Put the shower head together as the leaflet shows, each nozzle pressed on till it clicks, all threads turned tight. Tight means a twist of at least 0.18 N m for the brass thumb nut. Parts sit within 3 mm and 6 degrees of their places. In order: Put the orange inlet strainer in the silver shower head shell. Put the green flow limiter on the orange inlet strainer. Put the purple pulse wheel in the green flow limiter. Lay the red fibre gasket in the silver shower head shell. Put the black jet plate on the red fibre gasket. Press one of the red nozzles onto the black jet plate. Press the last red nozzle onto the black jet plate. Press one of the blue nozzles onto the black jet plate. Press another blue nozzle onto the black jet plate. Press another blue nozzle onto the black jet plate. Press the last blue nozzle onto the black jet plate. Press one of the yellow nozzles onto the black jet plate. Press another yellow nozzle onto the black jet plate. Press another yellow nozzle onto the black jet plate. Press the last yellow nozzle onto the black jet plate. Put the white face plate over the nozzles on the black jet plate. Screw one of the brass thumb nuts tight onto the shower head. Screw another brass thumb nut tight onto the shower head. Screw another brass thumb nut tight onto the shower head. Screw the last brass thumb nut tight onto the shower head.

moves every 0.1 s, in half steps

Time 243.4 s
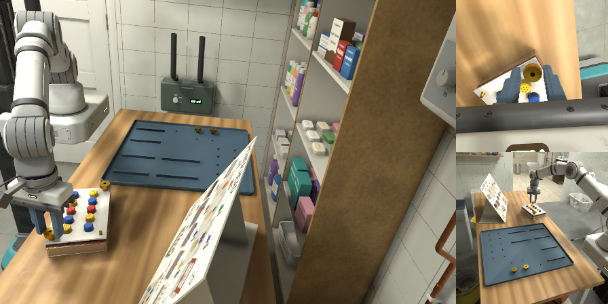C530 R418637385500600499400500508031e386552469

R500498500501386502500
R500500500500386500500
R498500501500386500500
R500500500500386500500
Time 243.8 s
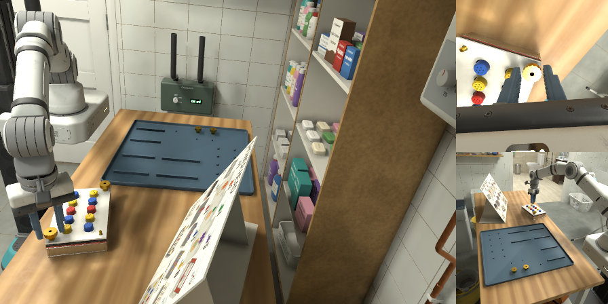C530 R418637385500600500427500432031e386552469

R500500500500386500500
R500500500501386502500
R500500500501386502500
R500500500500386500500
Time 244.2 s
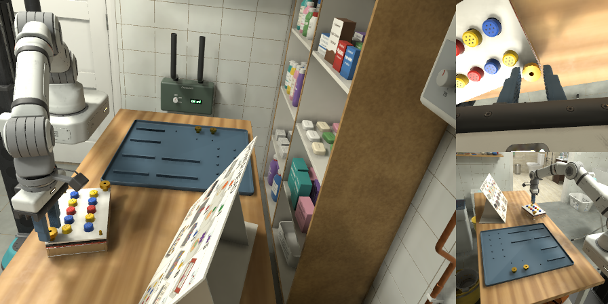C530 R418637385500600500501500400031e387552469

R500500500500394500500
R498498501500432500500
R500500500500474500500
hold
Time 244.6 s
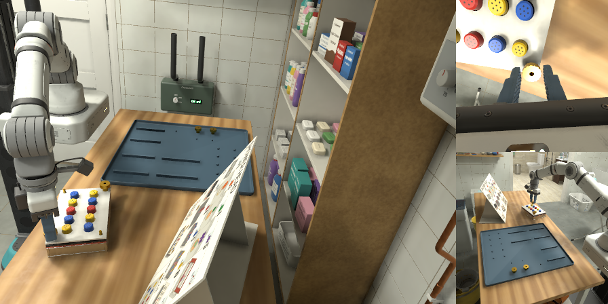C530 R418637385500600500550500413031e386552469

R500500500500500500500
hold
R500500500500500500488
hold
hold
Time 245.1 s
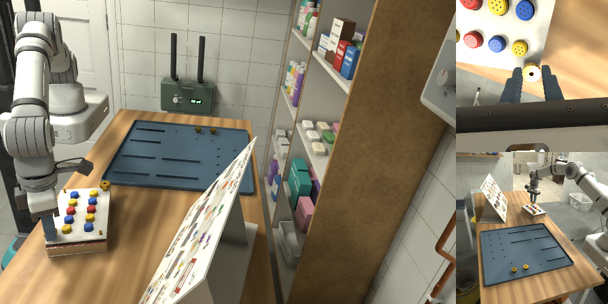C530 R418637385500600500550500413024e386552469

hold
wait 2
R502500499500504500495
R502500499500516500500
R502500499500536500500
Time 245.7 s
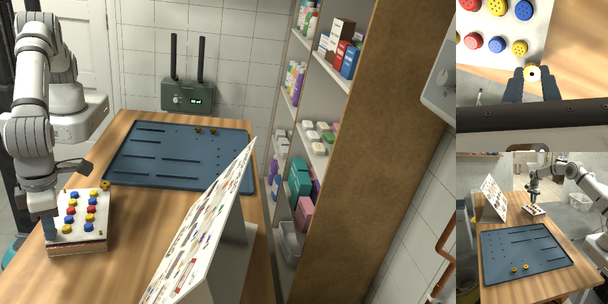C530 R418637385500600500546500411023e386552469

R502500499500568500500
R502500499500596500500
R502500499500610500500
R502500499498614501500
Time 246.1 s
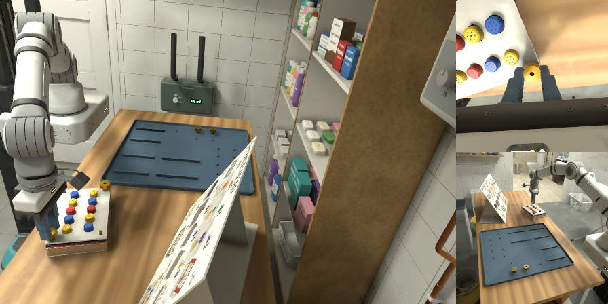C530 R418637385500600500486500401023e386552468

R502500499497614499500
R502500499499614498500
R502500499499614498500
R502500499500612500500
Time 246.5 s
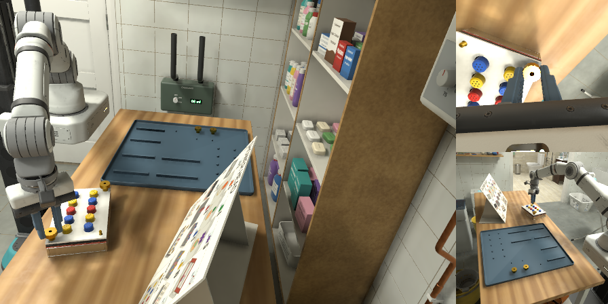C530 R418637385500600500418500443023e386552469

R502500499500612500500
R502500499499614498500
R502500499499614498500
R502500499500612500500
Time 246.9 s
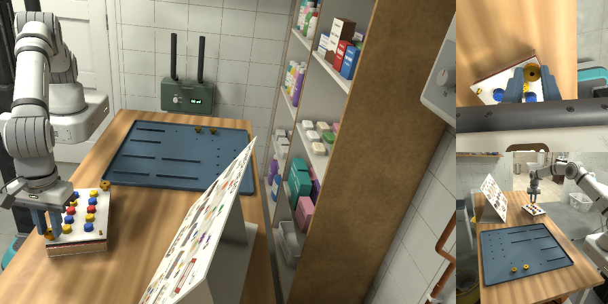C530 R418637385500600500402500521023e386552469

R502498499500612500500
R502498499497614499500
R502498499497614499500
R502498499499606498500
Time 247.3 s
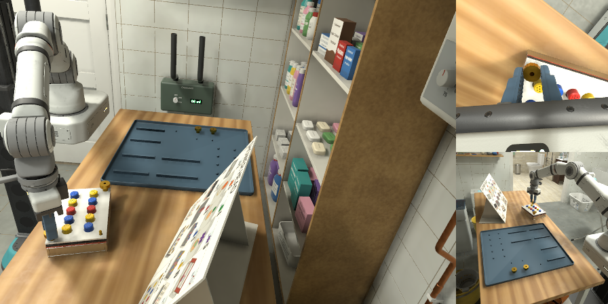C530 R418637385500600500448500585025e386552469

R499500498500570500500
R499500498
hold
hold
R502500499499500498510
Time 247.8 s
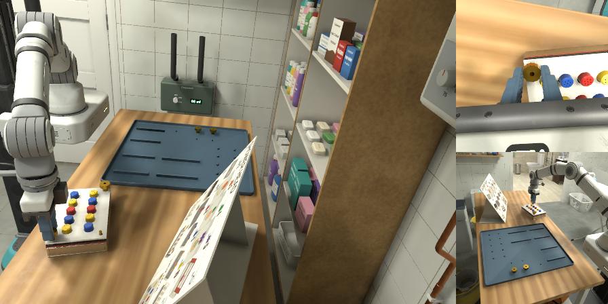C530 R418637385499600500476500597025e386552469

hold
hold
R500500500500500500500
hold
hold
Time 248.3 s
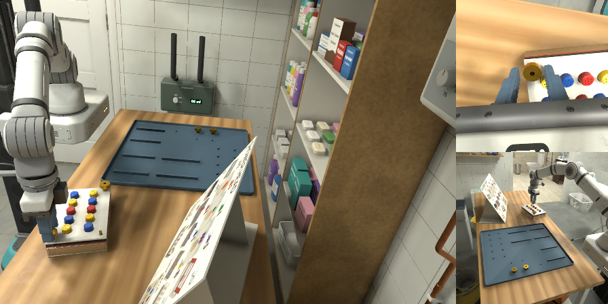C530 R418637385500600500476500597035e386552469

hold
hold
R504468507
R509440520500496500500
R521444555500480500500
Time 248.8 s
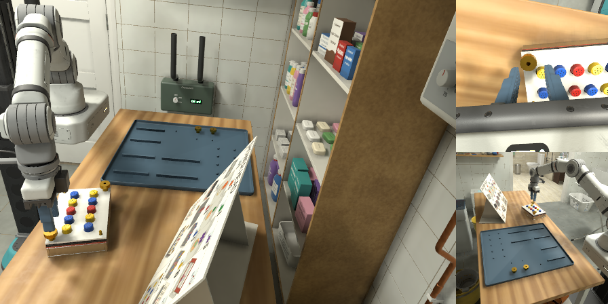C530 R419629388500600500474500596035e386548471

R535472586500462500500
R544490604500454500500
R544494606500454500500
R544498606501454502500
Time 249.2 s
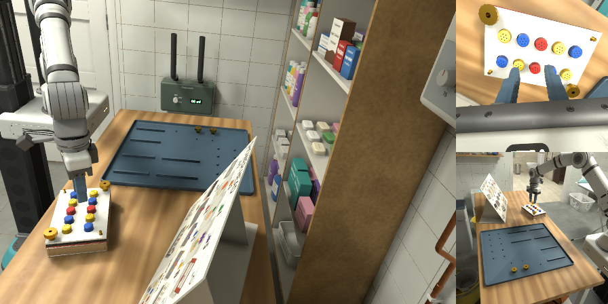C530 R428627410500600499444501583035e389533484

R543498606501454502500
R545500605502454499500
R543500605502454499500
R543502605500454500500
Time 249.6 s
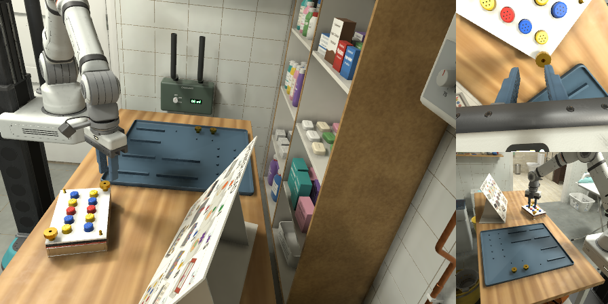C530 R437627432500600499420501559035e391523497

R545504605500454500500
R544504606503454501500
R543504605503454501500
R544504604500454500500
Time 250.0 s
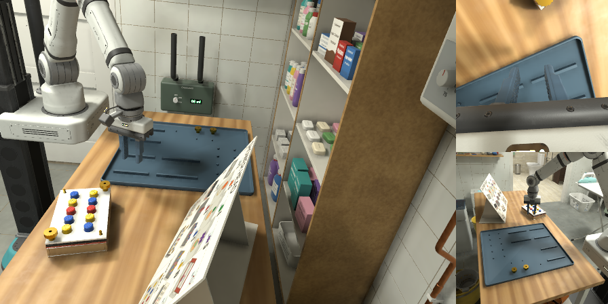C530 R446628454500600499404500529035e394517509

R543504605500454500500
R543504605502454499500
R543506605502454499500
R545506605502454499500
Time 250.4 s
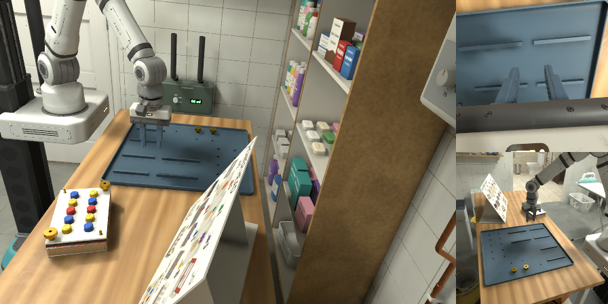C530 R455630477500600499400500495035e396514519

R545508605501454502500
R544508604500454500500
R543508605502454499500
R543506605502454499500
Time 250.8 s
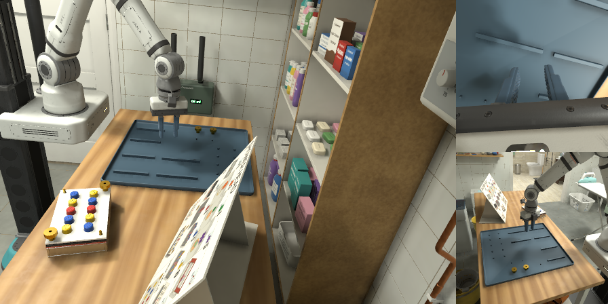C530 R465631499500600499407500462035e400513529

R543508605501454502500
R543510605501454502500
R543510606502452499500
R544510604502454499500
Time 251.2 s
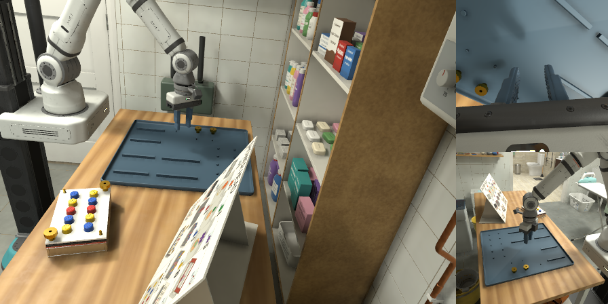C530 R474633521500600499426499433035e405513537

R543510605502454499500
R543512602502454499500
R541514598502456499500
R536516585500462500500
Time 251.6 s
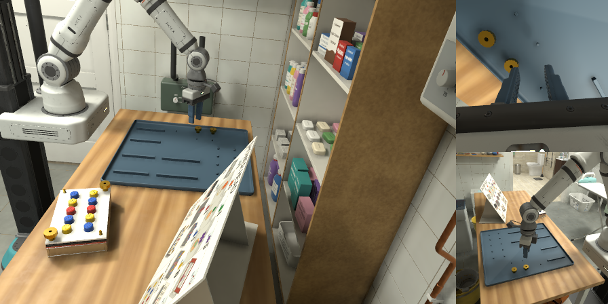C530 R483636542500600500451500413035e411516546

R526518568500470500500
R514512538502482499500
R504504511
hold
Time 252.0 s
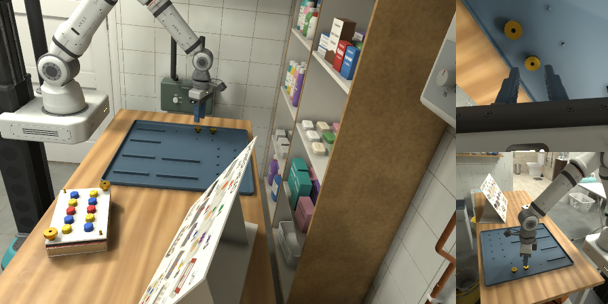C530 R485638549500600500461500408035e415519550

hold
R497520499
R496540500
R496546500
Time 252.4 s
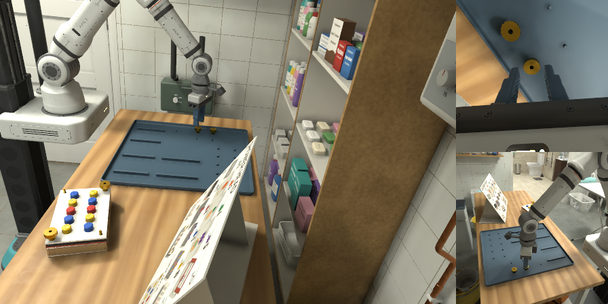C530 R485644549500600500461500408035e417520550

R498536501
R500522500
R500514500
hold
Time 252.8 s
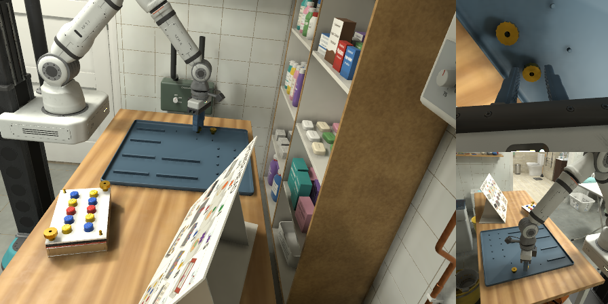C530 R485648549500600500461500408035e420523550

hold
hold
R500500500500500500484
hold
hold
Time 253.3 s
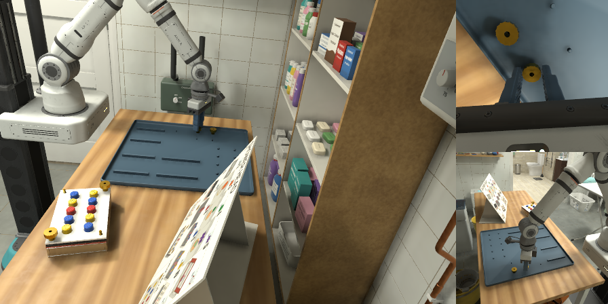C530 R485648549500600500461500408024e420523550

hold
hold
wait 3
R499464498
R496434493500498500500
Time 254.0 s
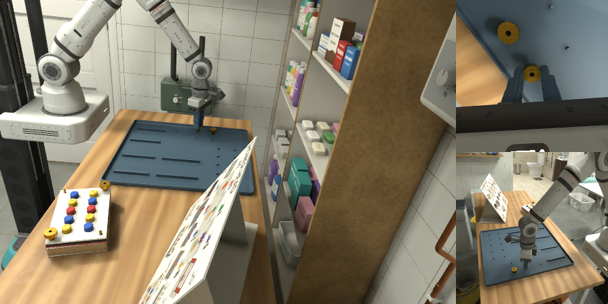C530 R485644549500600500461500408023e419522550

R475432464500484500500
R455452431500468500500
R446468411500458500500
R442476409498452501500
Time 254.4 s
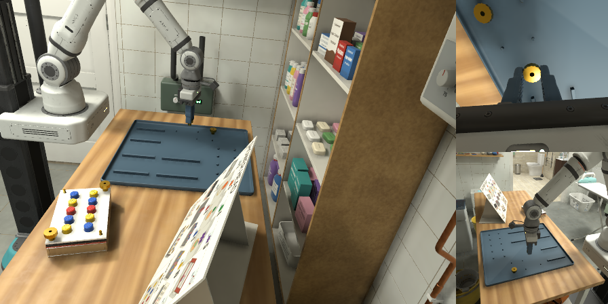C530 R476634535501600500484501401023e408514545

R442482409498452501500
R441484407498452501500
R439484408498452501500
R439486408498452501500
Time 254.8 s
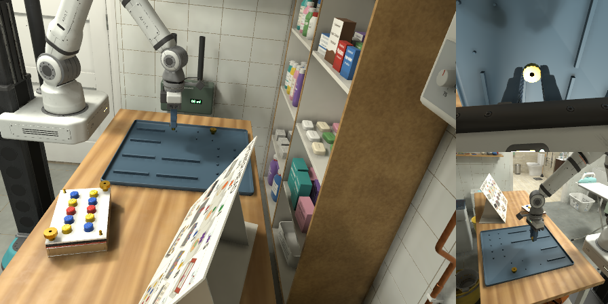C530 R463631515501600500519500402023e399510538

R441488407498452501500
R441488407499452503500
R441488407501452502500
R441490407500452500500
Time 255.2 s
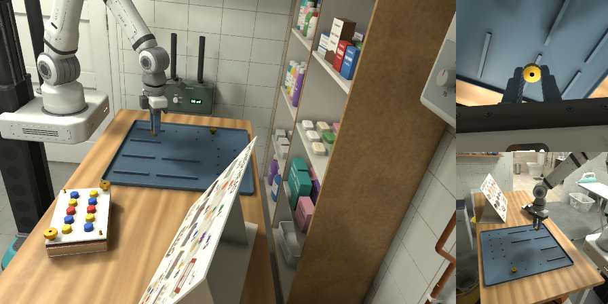C530 R451628496500600501552501414023e391508531

R441490407498452501500
R441490407498450501500
R441490407498450501500
R442492404498452501500
